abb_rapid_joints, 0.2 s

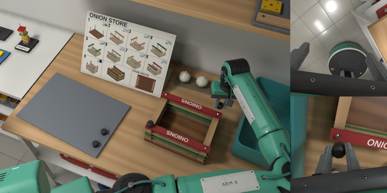R joints 72 111 -71 100 -83 91 -164, 315 -715 159, 0 0 -100, 44 90 0, 25. L joints 100 42 -90 88 97 -97 46, 646 251 211, 0 0 -100, 0 -100 0, 110. Torso joints 615. Base. Camera -114 -180 1060, 52 -25 -81, -40 -91 2
T_ROB_R: MoveAbsJ [72.2,111.1,-71.1,100.0,-83.3,91.2,-163.8], vmax, fine, tool0;
T_ROB_R: g_MoveTo 24.6;
T_ROB_L: MoveAbsJ [100.4,42.1,-89.8,87.9,97.4,-97.4,46.3], vmax, fine, tool0;
T_ROB_L: g_MoveTo 110.0;
Set_torso [614.7];
Set_base [0.0,0.0,0.0];

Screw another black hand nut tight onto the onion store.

T_ROB_R: MoveAbsJ [72.1,111.9,-71.9,101.0,-83.2,90.3,-163.7], vmax, fine, tool0;
T_ROB_R: g_MoveTo 0.1;
